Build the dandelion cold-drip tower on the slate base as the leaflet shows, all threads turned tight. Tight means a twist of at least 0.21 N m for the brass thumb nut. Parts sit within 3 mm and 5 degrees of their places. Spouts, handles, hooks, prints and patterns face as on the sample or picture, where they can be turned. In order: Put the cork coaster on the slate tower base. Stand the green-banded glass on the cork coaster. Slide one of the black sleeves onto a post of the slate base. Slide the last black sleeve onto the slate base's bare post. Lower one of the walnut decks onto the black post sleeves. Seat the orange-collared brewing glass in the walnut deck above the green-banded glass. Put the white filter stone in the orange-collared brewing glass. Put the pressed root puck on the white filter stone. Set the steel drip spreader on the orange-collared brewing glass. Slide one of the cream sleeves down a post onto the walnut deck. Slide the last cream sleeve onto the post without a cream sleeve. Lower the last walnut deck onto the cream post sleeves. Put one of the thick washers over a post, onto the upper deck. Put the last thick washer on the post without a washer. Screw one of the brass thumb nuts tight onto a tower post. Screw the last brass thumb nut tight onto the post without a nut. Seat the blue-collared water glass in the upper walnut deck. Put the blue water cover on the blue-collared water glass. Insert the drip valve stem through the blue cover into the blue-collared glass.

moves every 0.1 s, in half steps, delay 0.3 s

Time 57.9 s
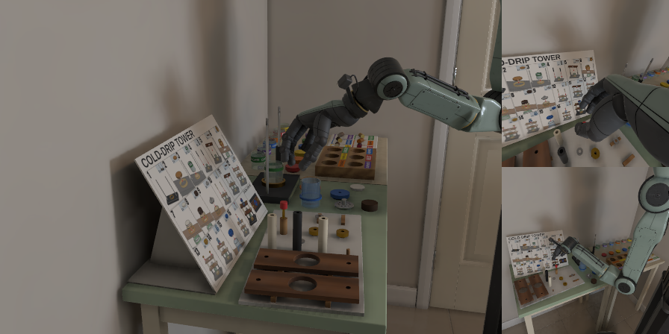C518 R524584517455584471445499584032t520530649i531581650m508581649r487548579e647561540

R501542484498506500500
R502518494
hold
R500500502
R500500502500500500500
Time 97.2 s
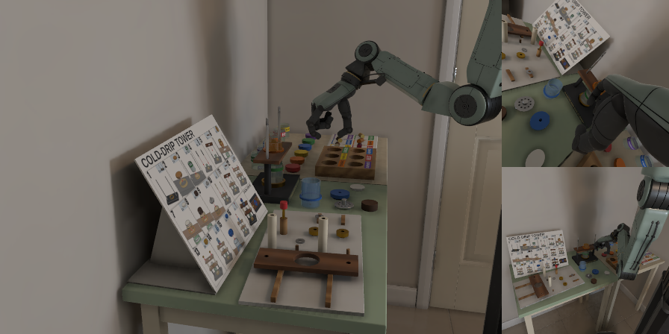C518 R557593608499600500403499475032t522521632i521591633m508552589r487549579e637559557

R548556502500508498500
R542560502502508500500
R536564500502508500500
R528568499500508498500
R520568501500506498500
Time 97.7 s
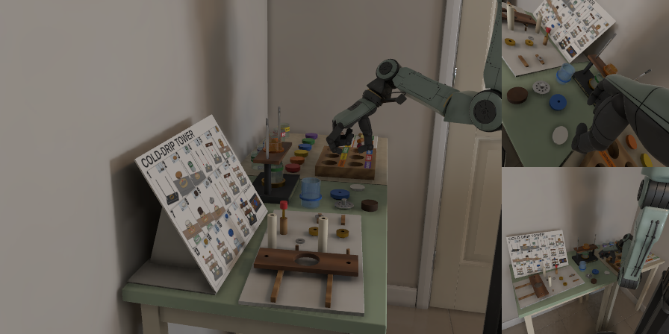C518 R572607608500600500401499483030t522522629i522590630m508552589r487549579e646561547

R512562501500506500500
R506550500
R502528500502502500500
hold
hold
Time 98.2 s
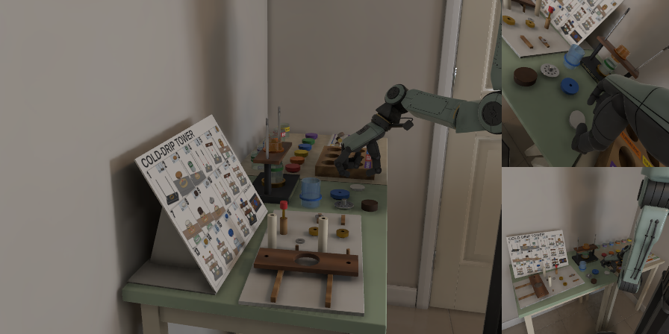C518 R578625608500600499401500490030t522522629i522590630m508552589r487549579e649561542

hold
R500516500
R498532502
R498534502
R500528502
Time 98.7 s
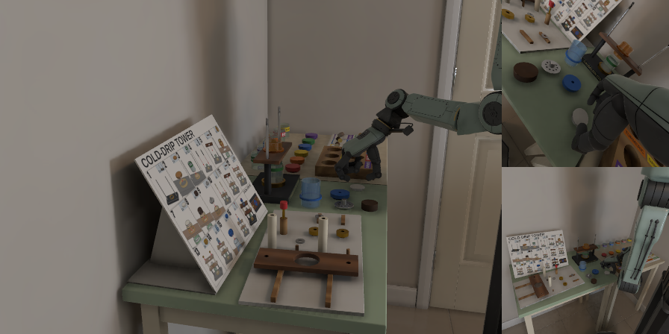C518 R578627609500600500400500490030t522522629i522590630m508552589r487549579e649561542

R500516500
Rt499500500
Ri499500501
hold
Rt500502500i500499501
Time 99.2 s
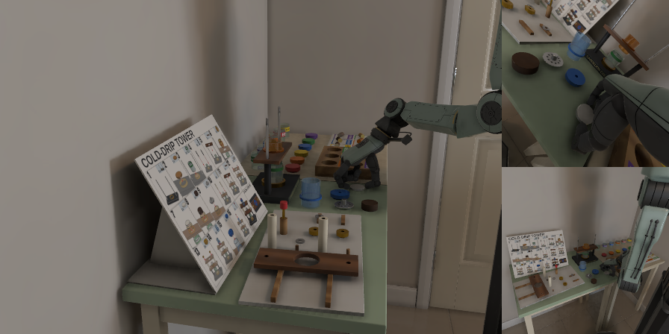C518 R578634609500600500400500490030t523523629i522590629m508553589r487549579e649561543

R502502500t500505500i500496501
hold
Rt500505500i500496501
Rt500501500i500501501
Ri500499500m500500499r500500499
Rt500501499i500497499m500500496r500500496
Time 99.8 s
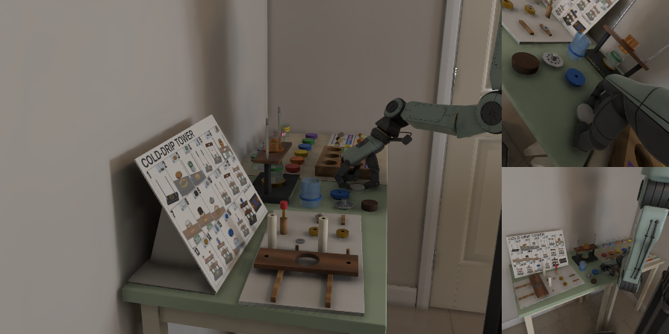C518 R578634609499600500400499490025t522526629i522587630m508552589r487549579e649561543

R500504498
Rt500503499i500496500m500500496r500500496
Rm500500496r500500497
Rm500500496r500500497
Rm500500496r500501497
Rt501503500m500500496r500501497
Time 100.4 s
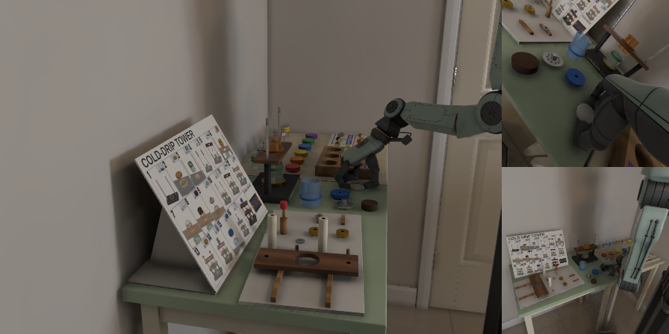C518 R578634609499600500400499490023t522527628i522586629m508553585r487549575e649561543

hold
Rm500501498r500501498
hold
R502496498
R502488498
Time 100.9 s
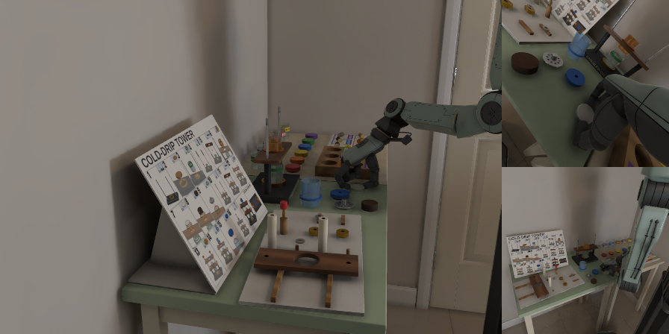C518 R578634609499600500400499490023t522527629i522586629m508553579r487550570e649561543

R500474500t500504499i501496499m500500499r500501499
R494462500500498500500
R480444499500494500500
R466428499500490498500
R450424498500490498500
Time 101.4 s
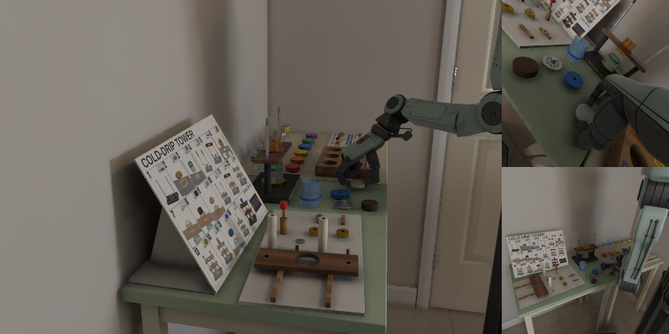C518 R578630609500600500401500490023t522527629i523585630m508554578r487551569e649561543

R438428499500490500500
R428432499498488500500
R422438497498488500500
R420444497498488502500
R418448498500488502500
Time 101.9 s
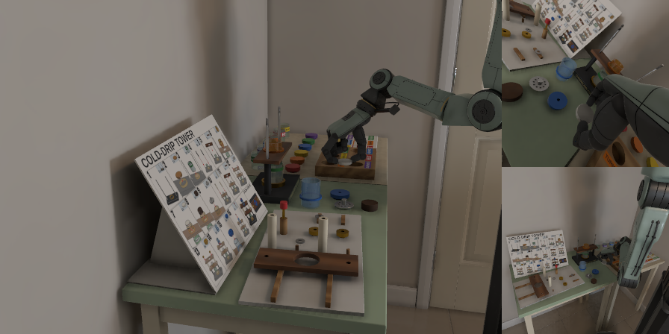C518 R565611608501600501402501481023t522527629i523585630m508554577r487551568e645561548

R414452496500488502500
R410456496498488502500
R410462496498488500500
R408468498500486500500
R408478498500488502500
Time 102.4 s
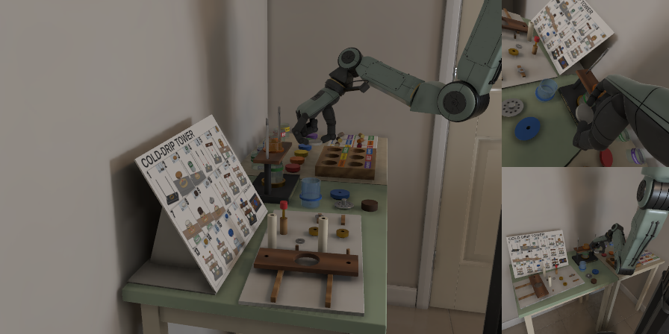C518 R542596607500600500405500470023t522527629i523585630m508554577r487551568e631557561

R414488498500488502500
R438506497500490502500
R462520498
R484518499500498502500
hold
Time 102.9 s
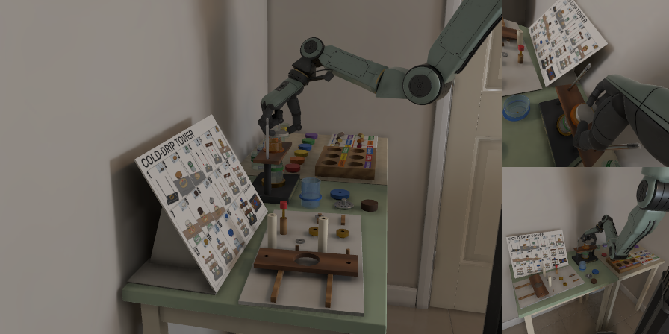C518 R518590607501600500409501458023t522527629i523585630m508554577r487551568e611548572

hold
hold
R500504504500500506500t501504499i500496499
R500508506500500510500
R500508504500500508500
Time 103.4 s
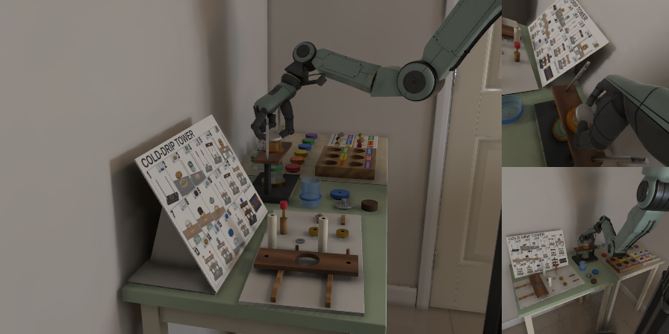C518 R514593606500600500410500457023t522527629i523585630m508554577r487551568e607546573

R500506500
R500504500
hold
hold
hold
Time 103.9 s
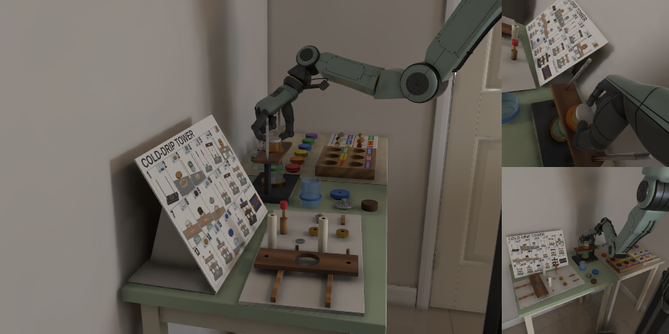C518 R514595607495600500410496457023t523528629i522585630m508554577r487551568e609547573

Rt500502500i500498500
Rt500500501i500499500
Rt500499500i500501500
hold
Rt500499499i500501499
Rt500498500i500502500m500500502r500499502
Rt500497500i500503500m500499506r500498506
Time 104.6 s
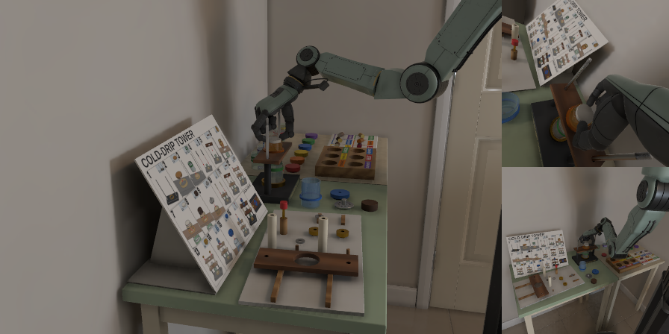C518 R514595607495600500410496457024t523527629i522586631m508554577r487551568e609547573

Rt499497500m500500507r500497508
Rm500500507r500499507
Rm500500506r500499505
R500492500m500499505r500500503
R500478500
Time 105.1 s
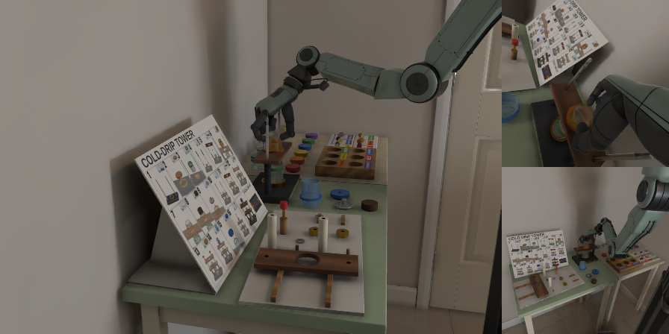C518 R514595607495600500410496457028t522524629i522589630m508553582r487549574e609547573

R500476500r500500501
hold
hold
R500500500
hold
